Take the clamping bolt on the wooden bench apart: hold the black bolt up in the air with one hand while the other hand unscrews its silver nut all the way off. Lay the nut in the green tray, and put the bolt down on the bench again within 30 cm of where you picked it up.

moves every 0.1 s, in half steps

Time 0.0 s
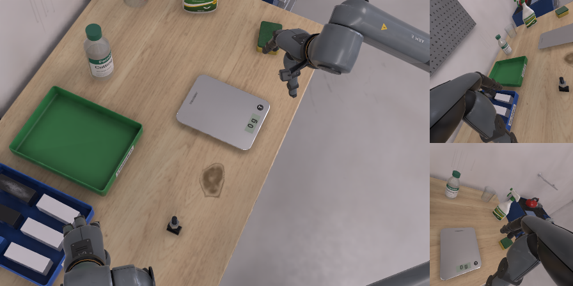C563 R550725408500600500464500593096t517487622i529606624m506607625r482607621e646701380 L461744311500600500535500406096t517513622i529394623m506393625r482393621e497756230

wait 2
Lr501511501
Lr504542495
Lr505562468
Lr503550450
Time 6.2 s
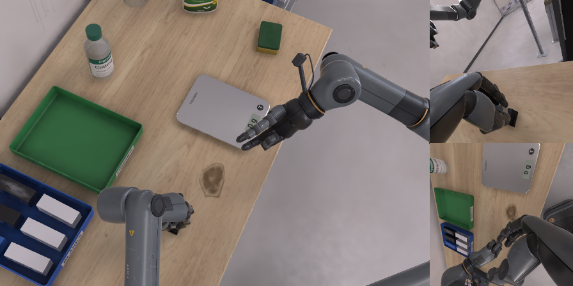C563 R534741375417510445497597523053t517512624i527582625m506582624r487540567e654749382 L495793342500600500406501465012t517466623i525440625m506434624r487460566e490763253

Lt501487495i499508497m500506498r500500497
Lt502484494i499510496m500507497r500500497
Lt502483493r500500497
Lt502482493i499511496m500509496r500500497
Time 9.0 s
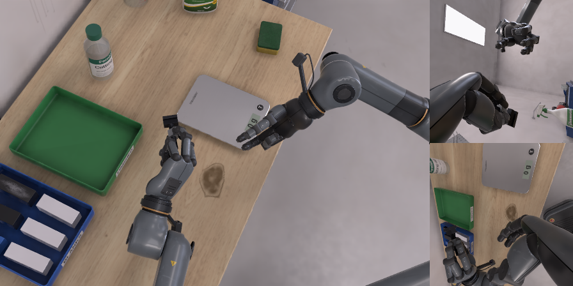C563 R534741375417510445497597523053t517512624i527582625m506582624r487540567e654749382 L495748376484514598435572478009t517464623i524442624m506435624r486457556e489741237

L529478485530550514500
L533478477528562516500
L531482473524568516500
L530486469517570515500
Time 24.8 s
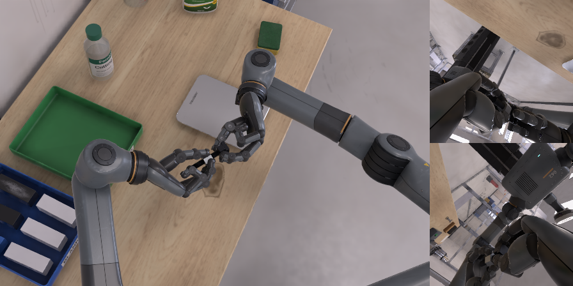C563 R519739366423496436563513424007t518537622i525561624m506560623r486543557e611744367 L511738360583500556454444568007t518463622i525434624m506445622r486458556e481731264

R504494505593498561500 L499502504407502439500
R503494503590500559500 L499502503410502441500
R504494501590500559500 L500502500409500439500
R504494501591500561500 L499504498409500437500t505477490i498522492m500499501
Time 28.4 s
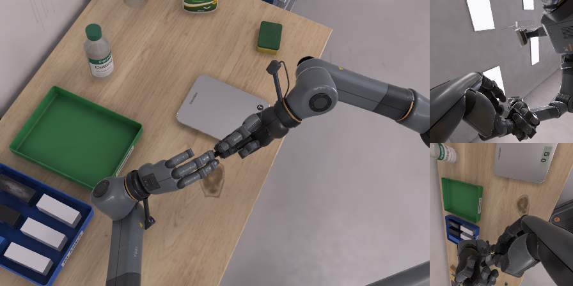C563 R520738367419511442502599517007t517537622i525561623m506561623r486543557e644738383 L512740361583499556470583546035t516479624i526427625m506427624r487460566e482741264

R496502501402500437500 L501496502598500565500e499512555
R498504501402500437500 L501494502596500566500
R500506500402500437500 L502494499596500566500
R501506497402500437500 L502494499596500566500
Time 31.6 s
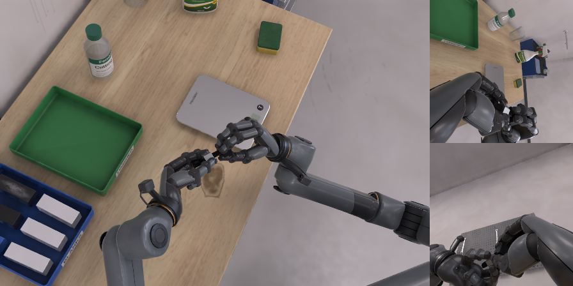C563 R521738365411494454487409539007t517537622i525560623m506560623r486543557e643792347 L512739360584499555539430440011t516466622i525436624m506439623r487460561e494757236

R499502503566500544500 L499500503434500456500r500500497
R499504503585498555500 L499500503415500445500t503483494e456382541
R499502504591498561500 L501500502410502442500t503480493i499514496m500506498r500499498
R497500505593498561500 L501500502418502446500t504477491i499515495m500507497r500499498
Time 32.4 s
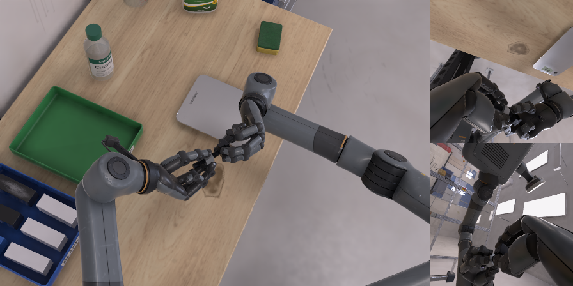C563 R520739365421489440559460430007t517537622i525560623m506560623r486543557e615758364 L511739360583499556474411538011t516466623i525437624m506440623r487458557e483723254

R497494505597500561500 L496502501420502448500t505480493
R501494508597498561500 L501502502410502441500t505481493
R504494507598498563500 L503504501404502436500t504482493
R506492505598500563500 L504504499402502435500t504483494i499513496m500506498
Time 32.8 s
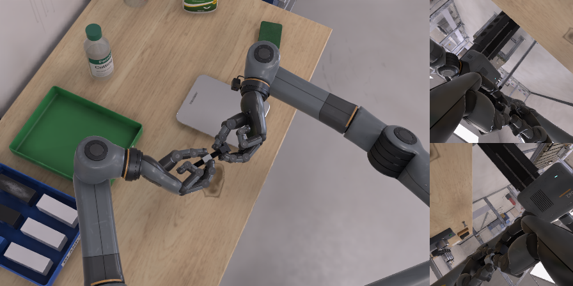C563 R519739366425498434559543431007t517537622i525561623m506560623r486543557e614741370 L511739361583500555447473580011t516466623i525437625m506440623r486458556e481735269

R505492503598500563500 L504504499404502434500
R503492503598500563500 L501504497404500434500i499512496m500505498
R503494501598502563500 L501504497402500435500t503484494
R504492499598502565500 L501502496401500433500
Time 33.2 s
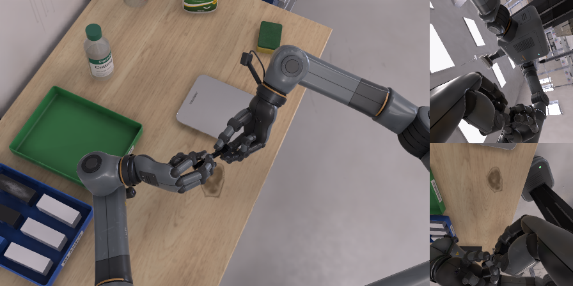C563 R519738366424507436530592476007t517537622i525561623m506560623r486543557e630736380 L511739361583501555451546574012t517466623i525437625m506440623r486458556e481742271

R506492500598502565500 L501502497403500432500
R508494499596502564500 L503502497404500434500t504482494
R508496498598500563500 L501502497401500433500i499512496
R508498498596500564500 L501500496404500434500t504479493i499514496m500507498
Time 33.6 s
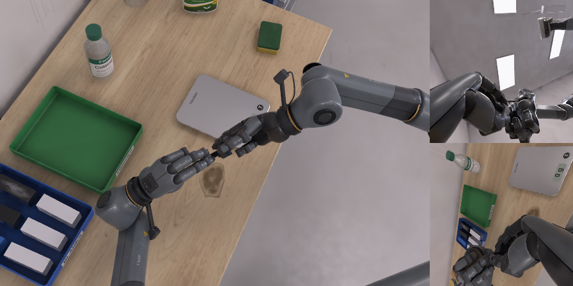C563 R519737366418514445478582553007t517537622i525561623m506560623r486543557e647736384 L511740360584500555494599509012t516467623i525437625m506440623r486458556e482738260

R508498498594502565500 L501500496404500436500
R510500497591502561500e551526496 L503500497404500436500t504480493i499512496m500506497
R511502494585500557500e539554490 L505500496405500438500t505482494i499511496m500505497
R510502497585500557500e529592478 L504500499402500437500t504485496i499509497m500504498
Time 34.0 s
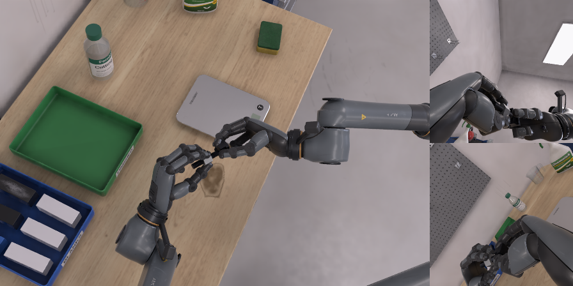C563 R520737365413510452454517587007t517537622i525561623m506560623r486543557e658742383 L511739360584500554537574443012t516467623i525438625m506441623r486458556e486715250

R508502498578500553500e515624462 L504502499410500442500t504487496m500503499
R508502498546500534500e508594466 L504502499447498464500
L501502497479498488500t504488496i499509497
L499502498m500503498
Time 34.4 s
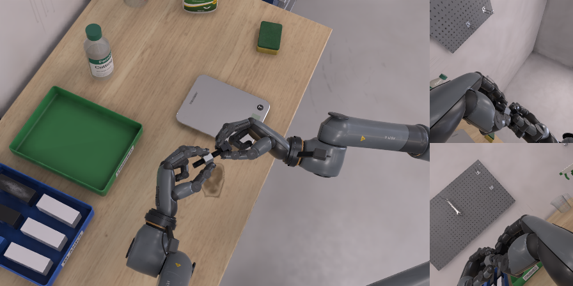C563 R521737365411506455454483587007t517537622i525561623m506560623r486543557e660758378 L512739360583499556551542425012t517467623i525437625m506440624r486458556e494695250

Lt503489497m500502499
Lt502492498i499506498
R506498500496500499500 L504500499505502503500t500498500i500502500m500501500
R506498500488500495500e502502499 L504500499511502507500t500501500i500499500m500499500
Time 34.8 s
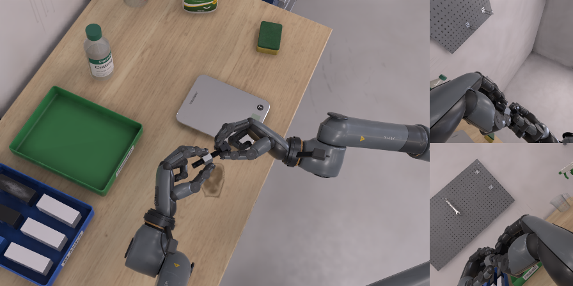C563 R520737365411506455454484588007t517537622i525560623m506560623r486543557e660758378 L511740360583499555550543425013t517468624i525436625m506440624r486458556e493695250

R504498501472500484500e500486506 L502500499529500520500t500501500i500499500m500498500
R501498502455500472500 L504502499550500532500t500502500i500498500m500498500
R499498503437500461500 L503502501571500547500t500502500i500498500m500498500
R497498503424500451500 L503500501585500557500t500506500i501495499m500493500r500501502
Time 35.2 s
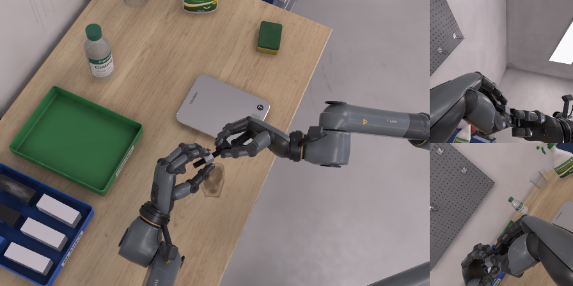C563 R520738366413510452457528586007t517537622i525560623m506561623r486543557e658751381 L511740360583500555532582452019t517471624i525433625m506437624r486458556e486711250

R497500503415500445500 L502500499590500559500t500509500i501493499m500489500r500501505e471630522
R499496503410498442500 L501500502590500559500m500491501r500502506
R499498503408498441500 L503500503590500559500i500497500m500496501r500502506
R499498503408500441500 L503500501590500559500r500501505
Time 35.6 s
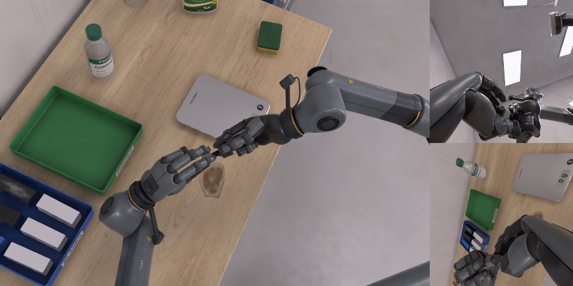C563 R520738367418513444483588545007t517537622i525560623m506561623r486543557e649741383 L512740360583500555489598517035t517479624i526427625m506427625r487460564e482737257

R498500501408500441500 L501500502590500559500r500500504e497548564
R498502501408500441500 L501498502593500561500i500501500
R498504501408500441500 L503496501591500561500
R500504500407500439500 L503496501591500561500
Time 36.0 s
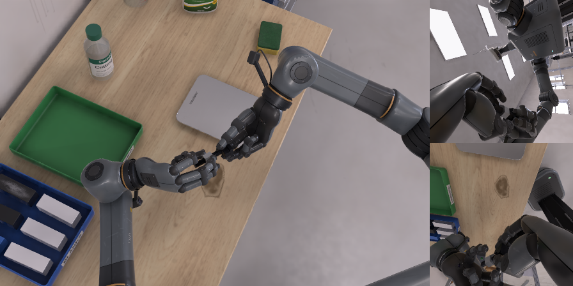C563 R520738367423508437527594479007t517537622i525560623m506561623r486543557e633738380 L512740361583499556453552571035t517479624i526428625m506427625r487460567e482744269

R499504498408500441500 L501496502591500561500
R501506496408500441500e430504465 L501496502590500559500e495474512
R501508496407500439500 L502496499591500561500
R501506497410502441500 L501496497589498562500
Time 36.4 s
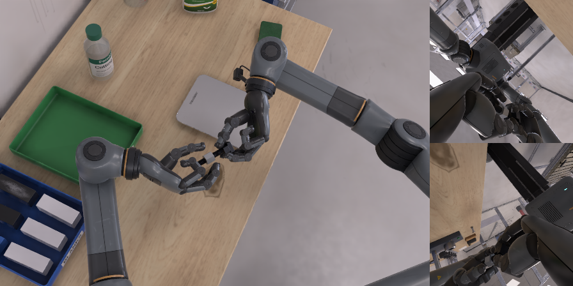C563 R520739367425499434556551435007t517537622i525560623m506561623r486543557e618739373 L512739361583499555445484582035t517479624i526428625m506427625r487460567e481740272

R501506496407502439500 L501496497591498561500
R502504493408500441500 L502496499588500560500
R502504493408500441500 L502498499583500557500
R505504494408500441500t504521492i499488496m500491496 L501498497577500551500e511456427
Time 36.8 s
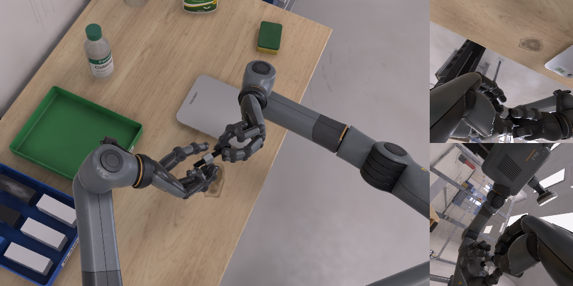C563 R520739366421490439559462429007t517537622i525560623m506561623r486543557e612751365 L511739361583499555472414542035t517479624i526428625m506427625r487460567e481732261

R506502494408500441500e561610487 L503498497561500541500
R507498496408502441500e575614478 L504500499551500534500
R505498496407502439500 L504500499556500537500
R505498496408500441500 L501500497566500544500
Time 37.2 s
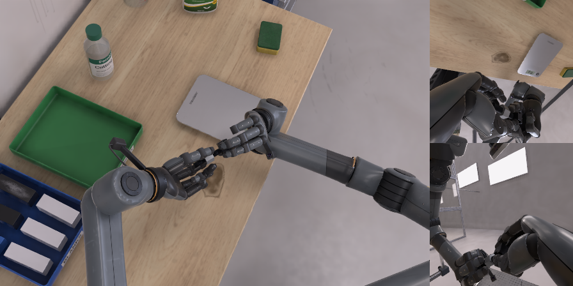C563 R521739366416488447528407476007t517537622i525561623m506560623r486543557e627774360 L512739361584500555500400500035t517479624i526428625m506427625r487460567e484730249

R504496492408500441500 L501500496579500550500
R502494493408502441500 L499498496589500556500
R503494495407502439500 L499498496592498559500
R503496495418502446500 L501498497582498554500
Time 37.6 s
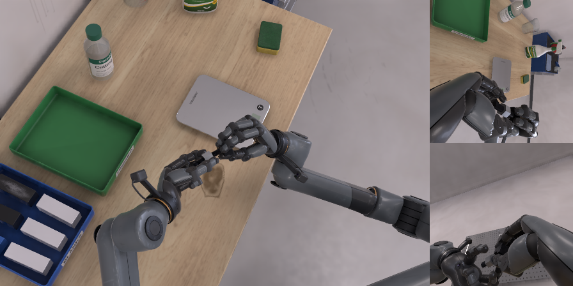C563 R521738365412494454485410542007t517537622i525561623m506560623r486543557e642790350 L512739360584499555538428442035t517479624i526428625m506427625r487460567e492754239

R503498497450502468500 L502500499548498533500e536564482
hold
hold
hold
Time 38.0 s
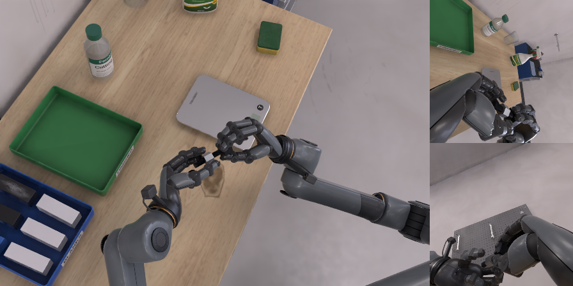C563 R521738365411495455477419554007t517537622i525561624m506560623r486543557e647792347 L512739360583500556545441433035t517479624i526428625m506427625r487460567e496762236

hold
Lt500499500m500501500
R502498499504500501500 L502500499497502499500t500494500i499506500m500506500
R500500500507500502500 L502500499495502497500t500488500i499511500m500512500
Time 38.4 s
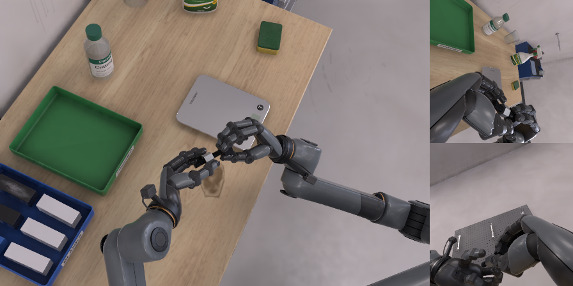C563 R521738365411496455477418553007t517537622i525561624m506560623r486543557e647792348 L512739360583500555544440433032t517477624i526429625m506429625r487460567e496761236

R500500500508500504500 L500500500494500495500t500497500i500502500m500502500
R501498497506498506500 L500498500494500495500t501488497i500505499m500505498r500500498
R501498497506500506500 L501498497494500495500t502478493i499511497m500510496r500500497
R500498500508500504500 L502498499492500496500t503471489i499516495m500515494r500500497
